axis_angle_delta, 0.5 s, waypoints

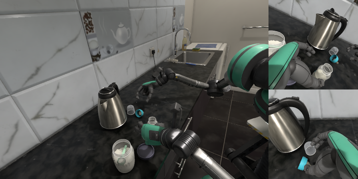R 505 -426 949, 53 49 -69, 68 -73 1, 56, tips 15 12 124, 23 82 125, 6 82 125, -10 40 66, -22 39 60. L 518 -174 967, -22 -82 -53, -97 26 1, 76, tips 15 -2 125, 24 -92 126, 7 -93 125, -10 -40 66, -21 -39 59. Camera 615 261 1390, -9 -88 -47, -98 15 -11

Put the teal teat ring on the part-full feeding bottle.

right position: 0.5 0.7 -1.4; gripper: 5.6; thumb: 0.0 0.0 0.0; index: 0.0 0.0 0.0; middle: 0.0 0.0 0.0; ring: 0.0 0.0 -0.1; little: 0.0 0.0 0.0
left position: -0.6 -1.0 -1.2; gripper: 6.9; thumb: 0.0 -0.3 0.0; index: 0.0 0.2 0.0; middle: -0.1 0.3 0.0; ring: 0.0 0.1 0.1; little: 0.0 0.0 0.0
